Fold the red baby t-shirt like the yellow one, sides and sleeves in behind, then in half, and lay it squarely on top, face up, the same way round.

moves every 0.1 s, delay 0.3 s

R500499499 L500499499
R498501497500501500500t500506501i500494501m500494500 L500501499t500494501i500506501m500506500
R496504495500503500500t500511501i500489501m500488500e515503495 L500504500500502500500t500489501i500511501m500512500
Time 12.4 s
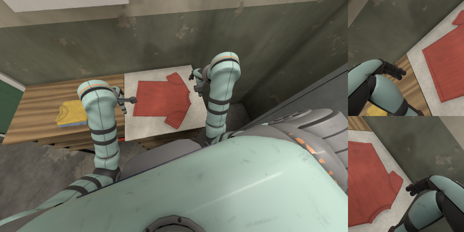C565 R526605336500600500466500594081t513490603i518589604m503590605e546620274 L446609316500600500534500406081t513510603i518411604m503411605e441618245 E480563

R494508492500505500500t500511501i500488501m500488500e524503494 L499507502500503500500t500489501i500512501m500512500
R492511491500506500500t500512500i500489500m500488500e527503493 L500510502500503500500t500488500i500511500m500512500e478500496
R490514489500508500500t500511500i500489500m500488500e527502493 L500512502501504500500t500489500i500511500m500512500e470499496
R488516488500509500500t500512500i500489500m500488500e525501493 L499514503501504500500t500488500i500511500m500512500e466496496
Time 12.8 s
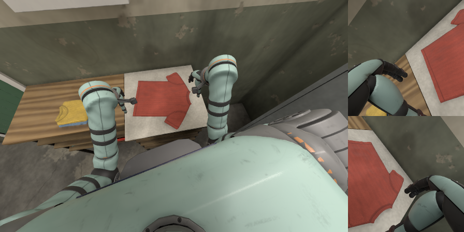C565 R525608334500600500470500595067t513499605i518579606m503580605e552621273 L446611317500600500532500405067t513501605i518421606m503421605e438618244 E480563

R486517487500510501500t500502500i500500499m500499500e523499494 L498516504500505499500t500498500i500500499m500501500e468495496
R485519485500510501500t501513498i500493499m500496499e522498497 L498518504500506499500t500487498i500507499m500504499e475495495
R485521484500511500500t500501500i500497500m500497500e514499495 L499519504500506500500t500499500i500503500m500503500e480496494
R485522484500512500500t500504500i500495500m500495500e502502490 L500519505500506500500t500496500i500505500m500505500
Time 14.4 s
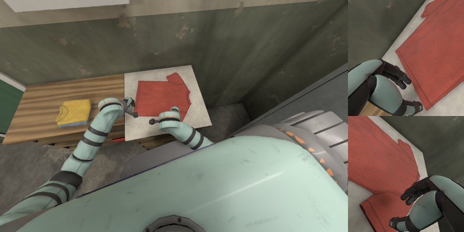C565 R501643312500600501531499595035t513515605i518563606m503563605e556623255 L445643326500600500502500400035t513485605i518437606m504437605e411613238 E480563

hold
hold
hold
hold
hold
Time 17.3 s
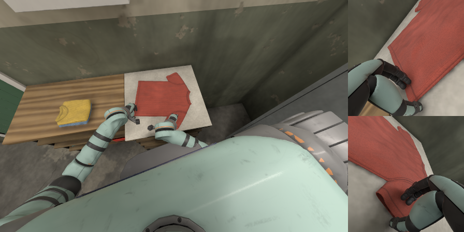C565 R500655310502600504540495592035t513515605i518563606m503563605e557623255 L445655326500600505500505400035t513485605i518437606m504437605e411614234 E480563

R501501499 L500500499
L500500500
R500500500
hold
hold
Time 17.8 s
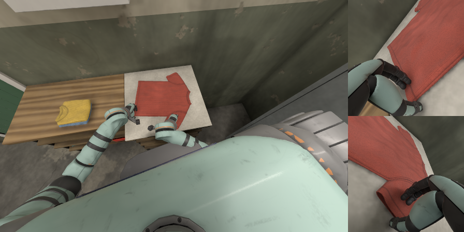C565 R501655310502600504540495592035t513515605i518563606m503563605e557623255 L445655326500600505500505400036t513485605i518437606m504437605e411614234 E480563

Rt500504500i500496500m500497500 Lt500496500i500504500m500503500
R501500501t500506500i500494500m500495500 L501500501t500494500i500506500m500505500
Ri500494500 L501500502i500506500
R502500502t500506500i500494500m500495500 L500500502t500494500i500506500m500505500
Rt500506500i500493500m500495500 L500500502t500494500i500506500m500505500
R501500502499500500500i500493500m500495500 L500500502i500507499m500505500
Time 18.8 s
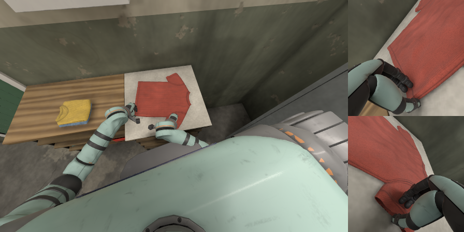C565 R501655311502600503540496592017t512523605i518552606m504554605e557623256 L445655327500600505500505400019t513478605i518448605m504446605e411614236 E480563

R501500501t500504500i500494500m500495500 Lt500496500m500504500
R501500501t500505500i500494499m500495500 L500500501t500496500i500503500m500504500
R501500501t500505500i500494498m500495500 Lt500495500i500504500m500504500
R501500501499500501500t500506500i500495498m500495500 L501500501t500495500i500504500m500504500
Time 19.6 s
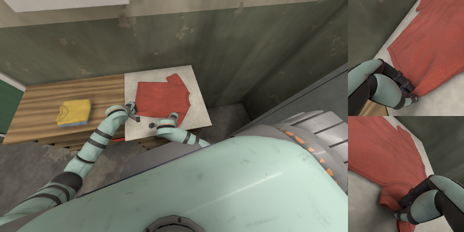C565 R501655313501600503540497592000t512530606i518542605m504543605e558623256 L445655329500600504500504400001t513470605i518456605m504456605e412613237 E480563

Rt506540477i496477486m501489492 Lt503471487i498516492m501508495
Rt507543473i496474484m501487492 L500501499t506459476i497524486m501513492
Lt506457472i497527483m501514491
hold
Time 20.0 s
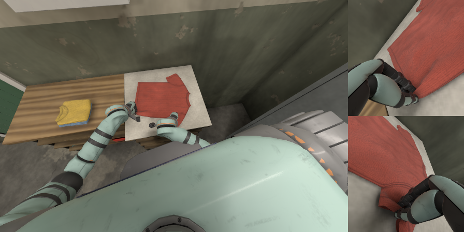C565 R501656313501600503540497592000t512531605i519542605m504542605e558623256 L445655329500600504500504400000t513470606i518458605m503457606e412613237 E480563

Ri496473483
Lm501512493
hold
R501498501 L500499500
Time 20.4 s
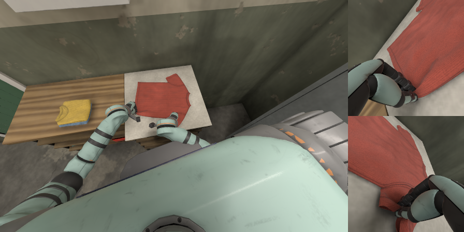C565 R501655313501600503540497592000t512533605i518543606m503541605e558623256 L445655329500600504500504400000t513469605i518457605m504460604e412613237 E480563

R501496502499499500500 L500498500499500500500
R500493503499498500500 L501496501
R500490504499498500500 L501494502499500501500
R500489504499497501500 L500493502
R501488505498497501500 L501493501499500500500
R501488505498497501500 L501493501
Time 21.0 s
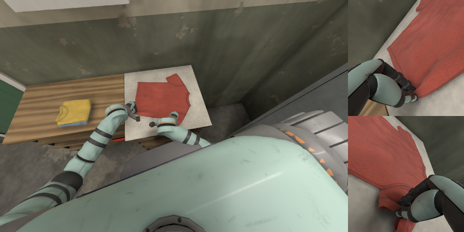C565 R502654314501600501538498592000t512533605i518543606m503541605e557623257 L445655329500600503500503400000t513469605i518457605m504460604e412613238 E480563

R501488504499497501500e500500506 L501493501499500500500e496497505
R501489504499498500500e499500506 L501493501e497497505
R500490504498498500500 L500493501
R500492503499498501500 L500494501499500500500
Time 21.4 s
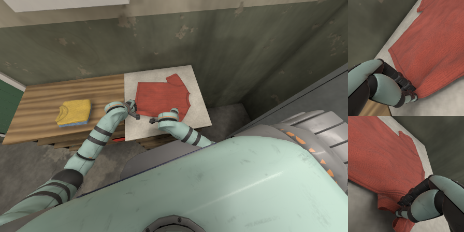C565 R501649316500600499534501594000t512533605i518543606m503541605e557623259 L445652330500600502500502400000t513468605i518457605m504460604e411612240 E480563

R501494502 L501496500
R501496500500499500500
hold
hold
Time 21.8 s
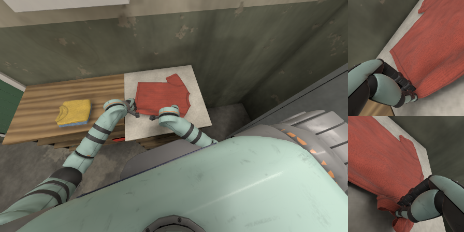C565 R502646318499600497531503595000t512533605i518543606m503541605e556623260 L445650330500600500500500400000t513468605i518457605m504460604e411612241 E480563

hold
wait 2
R500496502499499500500 L500498500
R500494504499498500500 L500497501499500500500
R501493505499497501500
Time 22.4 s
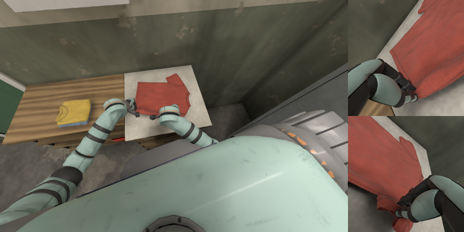C565 R502645318499600497530503595000t512533605i518543606m503541605e556623260 L445650330500600500500500400000t513468605i518457605m504460604e411612241 E480563

R501492506498497501500 L501498501498500500500
R501491507498497500500 L501497502
R500491508498496500500 L501497502498500500500
R500490509498495501500 L500497502498500500500
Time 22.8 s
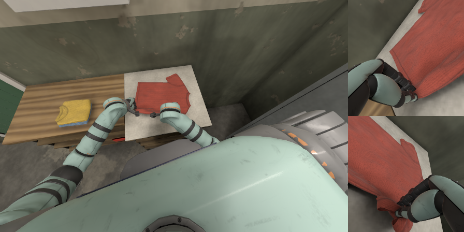C565 R502643320499600494527506596000t512533605i518543606m503541605e555623262 L445650331500600498500498400000t513468605i518457605m504460604e411611243 E480563

R501490510498495501500 L500497502498500500500
R501491512498495501500 L501497503497500500500
R500492513497494501500 L501497503497500500500
R500492514497493500500e498498517 L500497503497500500500
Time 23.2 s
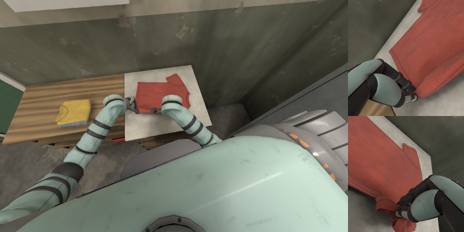C565 R502639324499600491520509598000t512533605i518543606m503541605e553622265 L445649332500600495500495400000t513468605i518457605m504460604e412611245 E480563

R500492515497493500500e499497519 L500497504496500500500
R500493516496493501500e502495522 L501497504496500500500
R500494517496493501500e506494527 L501497504496500500500
R500497517497493500500e510492530 L500498504496500500500
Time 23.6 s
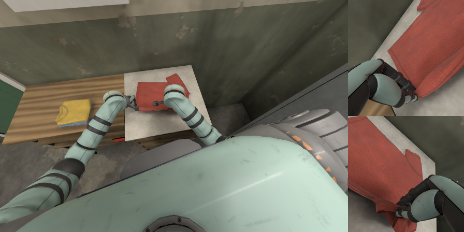C565 R501636331499599486510514598000t512533605i518542605m503541605e552621272 L445648334500599489500489401000t513468605i518457605m504460604e413609249 E480563

R501499517497493500500e512491530 L500498505496500500500
R501502518496492500500e511490527 L500499505495500500500
R500505518496492500500e508490522 L500500505495500500500
R500506517496492500500 L500501504495500500500
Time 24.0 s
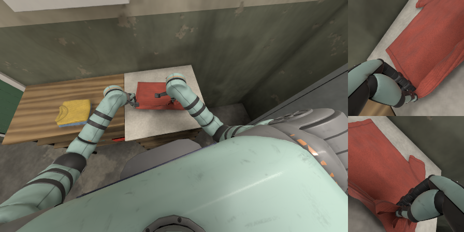C565 R501635338501598480499520598000t512533605i518542605m503541605e556618284 L445648336500599483500483401000t513468605i518457605m504460604e414607253 E480563

R500508516496492500500 L500500504495500501500
R499509514496492500500 L500501504496500500500
R500510513497492500500 L500501504496500500500
R500511512497493500500 L500501504496500500500
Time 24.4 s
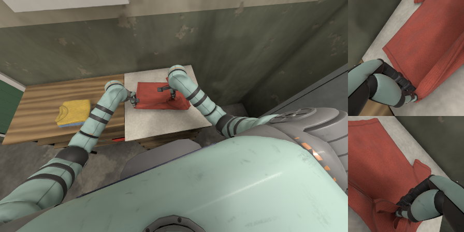C565 R501639346504596473487527595000t512534605i518542605m503541605e559614293 L445649338500597475500475403000t513468605i518458605m504460604e416605258 E480563

R500511510497494499500 L500501504496500500500
R499511508498494499500 L500502503496500500500
R499510507498494500500 L500502502497500500500
R499508505498496500500 L500501501498500500500
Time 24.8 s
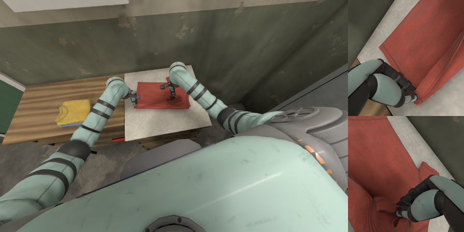C565 R501644352509595468477533592000t512534605i518542605m503541605e559611298 L445650340500595469500469405000t513468605i518458605m504460604e418603262 E480563

R500507504499497500500t507540473 L500501501498500500500
R500506503499498499500 L500501501
R500504502499498499500 L500500501499500500500
R499503501499498500500 L500500500
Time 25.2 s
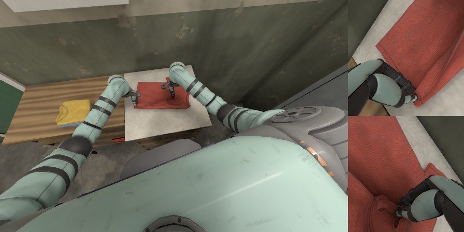C565 R501649355511593466470536589000t512534605i518542605m503541605e559609301 L445652341500593465500465407000t513468605i518458605m504460604e420602265 E480563

R499503501499498500500 L500500500499500500500
hold
hold
hold
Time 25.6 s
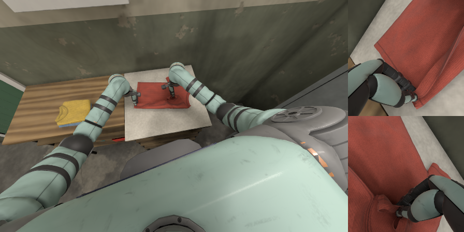C565 R501651356513593465468538587000t512534605i518542605m503541605e558608302 L445652341500593463500463407000t513468605i518458605m504460604e420601266 E480563

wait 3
L499499498
hold
hold
L500498499
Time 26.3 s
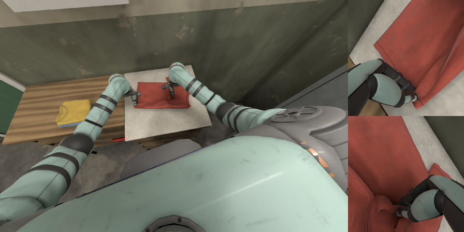C565 R501651356513593465468538587000t512534605i518542605m503541605e558608302 L445652341500593463500463407000t513468605i518458605m504460604e420601266 E480563

hold
R500499499502500501500 L500499499502500500500
R500500498504500502500 L500499498504500500500
R501500498506500502500 L500500497506500500500
R500500498508500502500 L500500498508500500500
R500501498508500503500 L500500498509500500500
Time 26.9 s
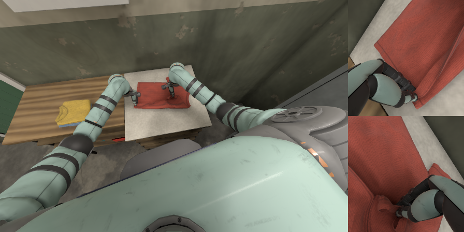C565 R501651356512593467468536588000t512534605i518542605m503541605e559609301 L445653341500594465500465406000t513468605i518458605m504460604e420602264 E480563

R500501498508500503500 L500500498509500500500
R500501498507500503500 L500500497507500500500
R500500498505500502500 L501500498505500500500
L500499499503500500500
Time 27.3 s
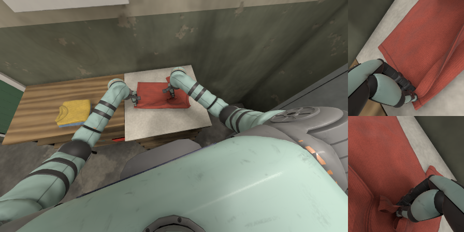C565 R501652356509597477466524591000t512534605i518542605m503541605e563611298 L444653341500597476500476403000t513468605i518457605m504460604e417605259 E480563

hold
L500499499
R500499499
hold
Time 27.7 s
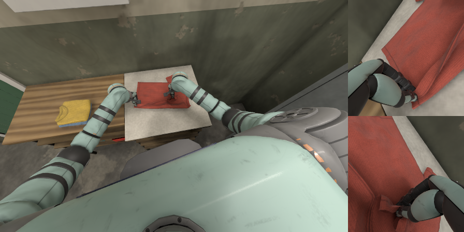C565 R500653356507598483466518592000t512534605i518542605m503541605e565612297 L444653341500599483500483401000t513468605i518457605m504460604e416606257 E480563

hold
R500498500503500501500t506536478i497477487m501490494 L500498500502500500500t505463478i497524487m500508495
R500498501505500502500t503516492i499494496m500503499 L500498501505500500500t502483492i499506496m500494500
R499498502505500502500t501490499i500519501m500516500 L500498501505500500500t500509499i500485500m499480501
R499498502504500502500t500479500i500523500m500520501 L500498501505500500500t499519500i500478500m499476502
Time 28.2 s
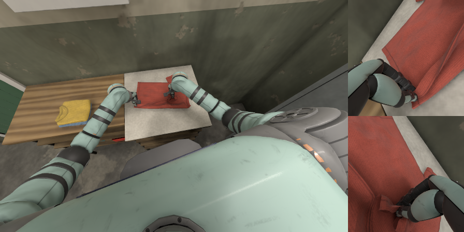C565 R500653356506599485466516593000t512534605i518542605m503541605e565612296 L445654341500599484500484401000t513468605i518457606m504460604e416606257 E480563

R500498501505500502500t501475500i499523499m500519500 L500498502506500500500t499524500i499477499m499478501
R499498501505500502500t500483500i499512499m500512500 L500498502505501500500t499516500i500487499m499489500
R499498501505500502500t500494500i499503500m500506500 L500498501505500500500t500505500i500496500m500497500
R499498501505500501500 L500498501505500500500
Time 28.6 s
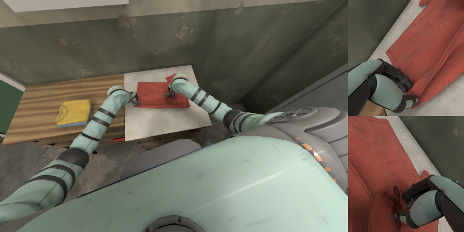C565 R500653357503600492466508593030t513519604i518562606m503560605e567612295 L444653343500600492500492400031t513482605i518438606m504438605e416607255 E480563

R499498501505500501500i500499500 L501498501505500500500
R499498501505500502500t500501500 L500497501506500500500
R500498502505500502500 L500497501506500500500
R499497502505500502500 L500498501505500500500
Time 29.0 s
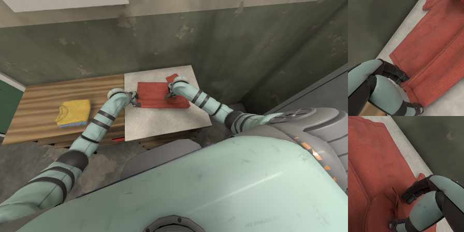C565 R499653358501600500465501594041t513512604i517566605m503566605e568613294 L445653344500600499500499400040t513487605i518434605m504435605e415608253 E480563

R499497501505500502500 L500499501505500500500
R499498501505500502500 L500498501505500500500
R499499501505500502500 L500497501505500500500
R500498501504500502500 L500498501505500500500
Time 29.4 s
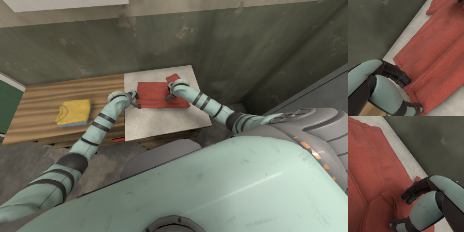C565 R499652360498600507466493594040t513513604i517566605m503566605e569613292 L445653345500600508500508400040t513487605i518434606m504435605e415609251 E480563

R500498500
R500498500501500500500
hold
R500499499
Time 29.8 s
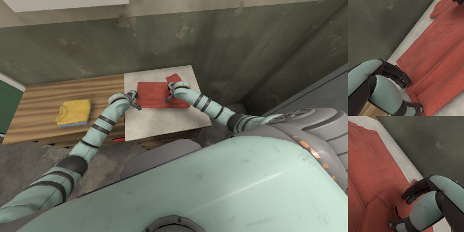C565 R499652361495599512466487593040t513513604i518566605m503566605e570613291 L444652346500599514500514401040t513487605i518434606m504435605e414610249 E480563

hold
hold
hold
R499498501 L500498501
R499498503 L500498503
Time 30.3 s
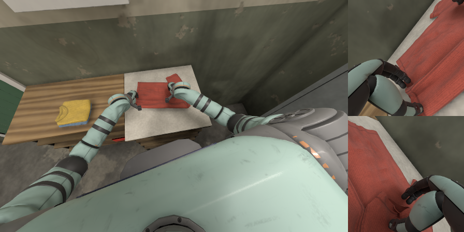C565 R499652361496599513466486593040t513513604i518566605m503566605e570613291 L444652346500599514500514401040t513487605i518434606m504435605e414610249 E480563

R499499504 L500499504
R499499504 L500499504
R498499505 L500498504
R498499506 L500498505
R498498507 L500498507
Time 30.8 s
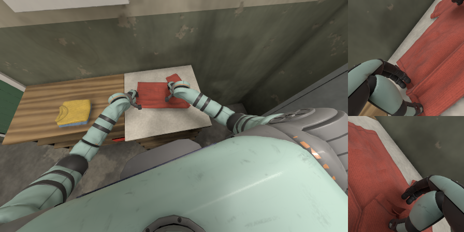C565 R498652363496599513466487593040t513513604i518566605m503566605e569613293 L444653348500599514500514401040t513487605i518434606m504435605e415609251 E480563

R498498508 L500499507
R497499509 L500498508
R497498510e496495511 L501498508
R497498510 L500499508
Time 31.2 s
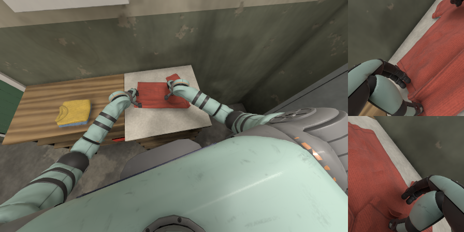C565 R497652366496599513466487593040t513513604i518566605m503566605e567612295 L444652351500599514500514401040t513487605i518434606m504435605e416608254 E480563

R497498510 L500498509
R497497510 L500497509
R497495511 L500495508
R498494511 L501493509
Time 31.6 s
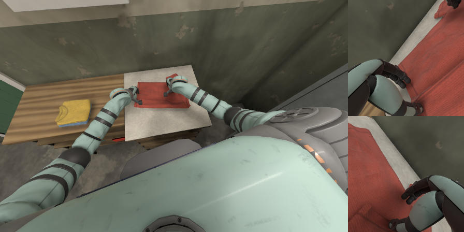C565 R496652371496599513466487593040t513513604i518566605m503566605e565610299 L445652355500599514500514401040t513487605i518434606m504435605e417606257 E480563

R498492510499500500500 L500493509499500500500
R500491510 L500491509
R501489511499500499500 L500489508499500500500
R502489510498500499500 L500488508498500500500
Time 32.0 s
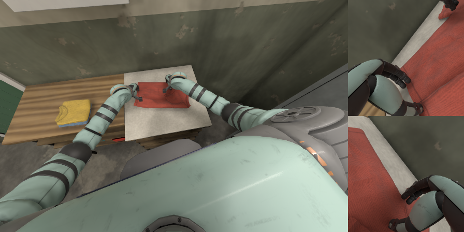C565 R495651376496599512466487593040t513513604i518566605m503566605e563607303 L445651359500599513500513401040t513487605i518434606m504435605e419603262 E480563

R503488510 L500488507
R503487509499500500500 L501487506499500500500
R503488507499500499500 L501488505
R504490505 L500489504499500500500
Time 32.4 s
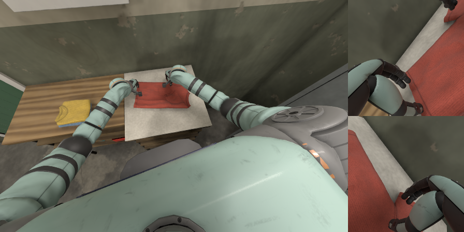C565 R495647381497599510466490593040t513513604i518566605m503566605e562604307 L445647363500599511500511401040t513487605i518434606m504435605e419600266 E480563

R503491505 L499491503e499492507
R501494503500500500500 Le498494505
R500497500 L500497499
hold
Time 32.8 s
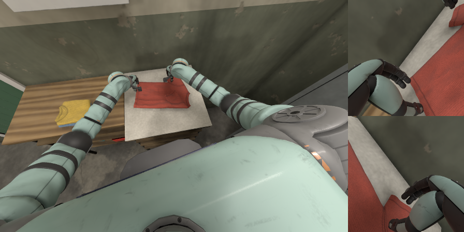C565 R497642384497600508466491593040t513513604i518566605m503566605e562602309 L445642366500600509500509400040t513487605i518434606m504435605e419597269 E480563

L500498499
hold
hold
R500498499
L500498499
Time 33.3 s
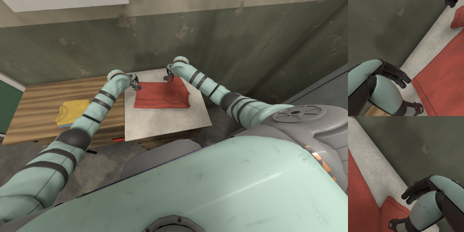C565 R497642385497600508466491593040t513513604i518566605m503566605e562602310 L445642366500600509500509400040t513487605i518434606m504435605e419597269 E480563

R500497499e501503504 Le499505502
Re502508505 L500497498e497510502
Re501511504 Le496512503
Re500512505 Le496512503
Re501514505 Le496514504
R500497498e500516506 Le496517505
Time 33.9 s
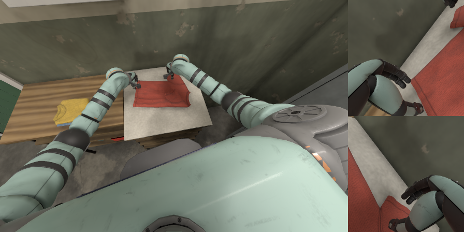C566 R497638384497600508466491593040t513513604i518566605m503566605e563601310 L445638365500600509500509400040t513487605i518434606m504435605e418597269 E480563

Re500517507 Le496518506
Re499518508 Le496518506
Re499517508 Le496518507
Re499517509 Le496517507
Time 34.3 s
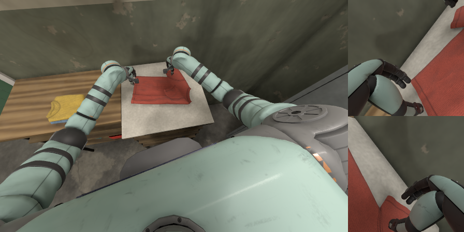C567 R498630381497600508466491593040t513513604i518566605m503566605e565600309 L446630363500600509500509400040t513487605i518434606m504435605e417596267 E480563

Re498518509 Le496518508
Re497518510 Le497518509
Re496518510 Le497518509
Re496518510 Le498518510
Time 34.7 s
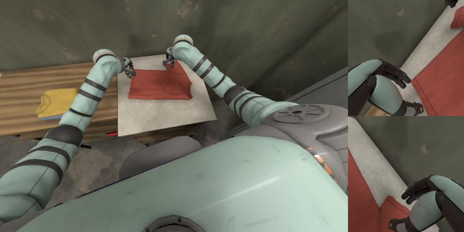C568 R500620377497600508466491593040t513513604i518566605m503566605e566599309 L448620359500600509500509400040t513487605i518434606m504435605e417595266 E480563

Re496518511 Le498518510
R500499499e496516510 Le498516510
Re496513509 L500499499e499513509
Re496510507 Le500510507
